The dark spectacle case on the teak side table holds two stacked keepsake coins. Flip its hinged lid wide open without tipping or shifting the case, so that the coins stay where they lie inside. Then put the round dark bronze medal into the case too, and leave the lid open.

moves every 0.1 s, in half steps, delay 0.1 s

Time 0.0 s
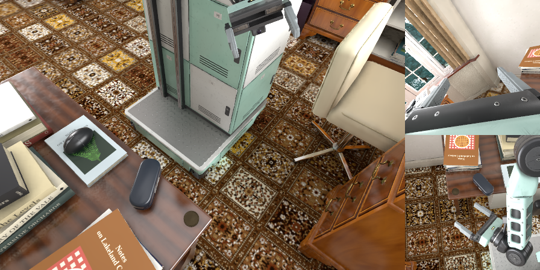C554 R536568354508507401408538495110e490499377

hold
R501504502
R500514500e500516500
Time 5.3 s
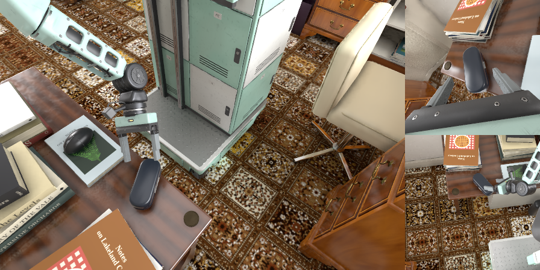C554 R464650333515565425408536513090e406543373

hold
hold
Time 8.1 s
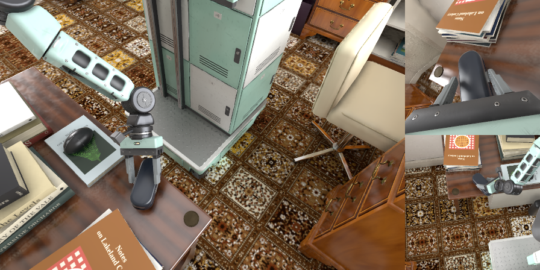C554 R466659320506567426404523514069e407556373

hold
R501498502502500512500
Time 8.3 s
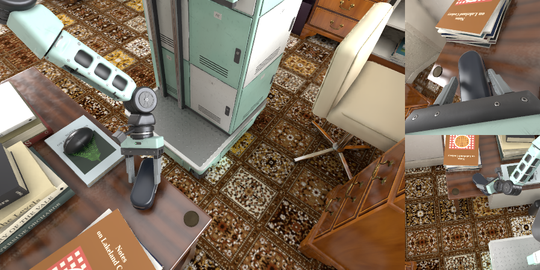C554 R466659320505567426403522514069e409554372

R503492500504500520500
R506490501505500525500
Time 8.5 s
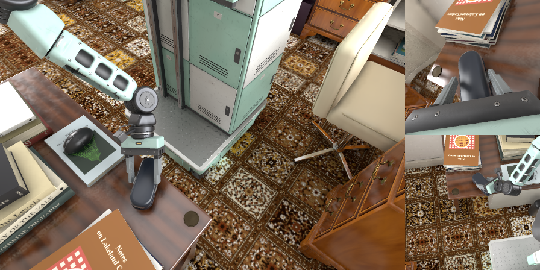C554 R466658320501568427402516514069e412553371

R506490501504500523500
R506490501504500523500e556478482
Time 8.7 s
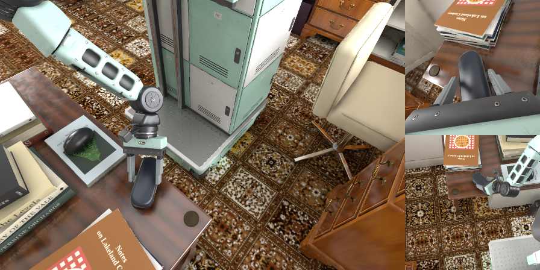C554 R467658320495569428401508514069e417550369

R507492499504500523500
R507492499502500524500
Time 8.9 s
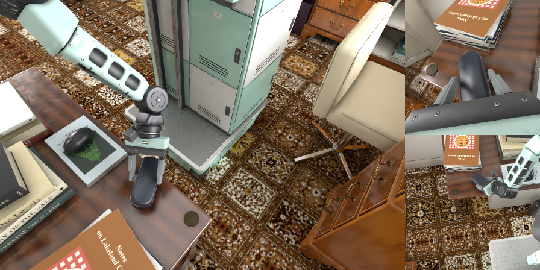C554 R467657320491569429401502514069e419549368

R506492501502500524500
R507492502504502523500
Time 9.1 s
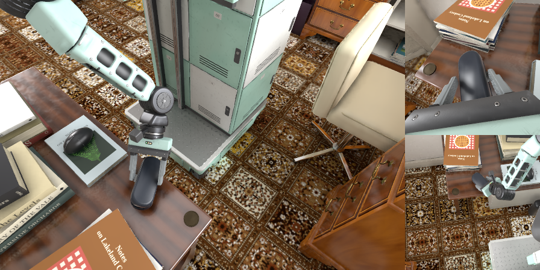C554 R468657320484569429401491514069e427547366

R506492501504502523500
R507492499504500523500
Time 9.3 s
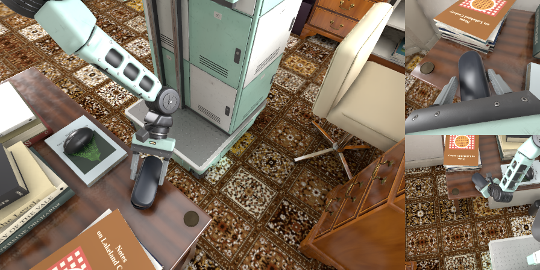C554 R468656320478568430402483514069e432546365

R506494501504500523500
R507494499504500523500
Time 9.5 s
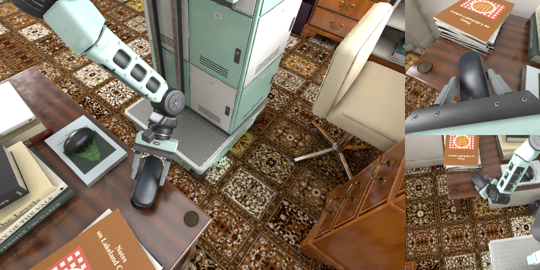C554 R469655320473567431404476514069e436546365

R507494499504500523500
R508494501504500523500
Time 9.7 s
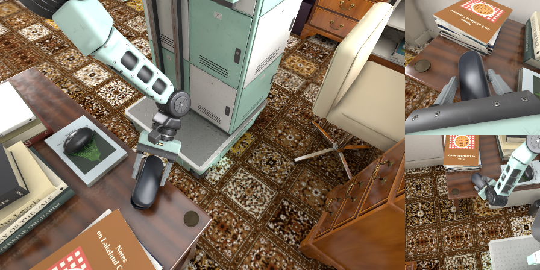C554 R470655320468566432406468513069e441546364

R506494501502500524500
R508496501502500524500
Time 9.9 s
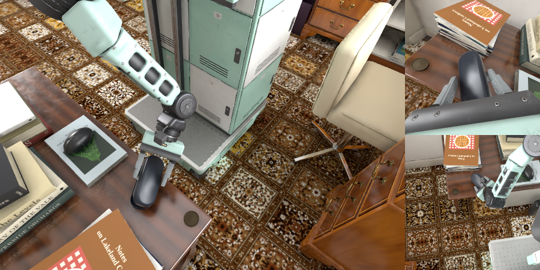C554 R470655320462564433409460513069e445547364

R507496499504500523500
R508496501504500523500
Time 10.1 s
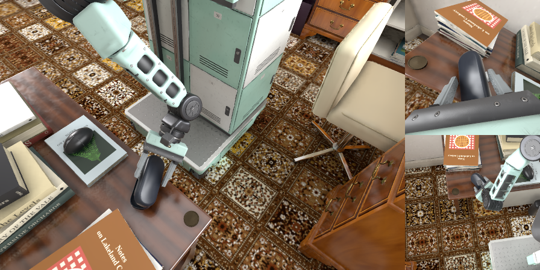C554 R471655319459562433412455513069e447547364

R507496502504500523500
R508496501504500523500
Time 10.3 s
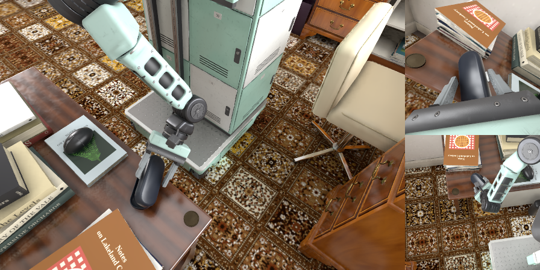C554 R472654319453559434417446512069e453549364

R507496499502500522500
R507496499501500523500
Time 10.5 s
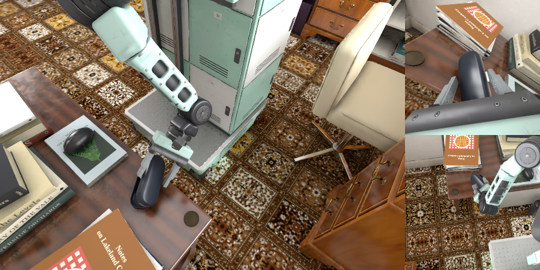C554 R472654319449556435420441511069e455549365

R508496501502500524500
R508496501504500523500
